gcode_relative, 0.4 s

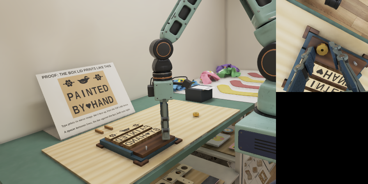R 345 150 62, 0 0 -100, -67 74 0, 37. Base. Camera -134 728 379, 70 -68 -22, -71 -70 -8

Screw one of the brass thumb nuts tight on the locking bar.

G91 G1 X-0.1 Y0.3 Z0.1 A0.0 B0.0 C-1.1 S20.0
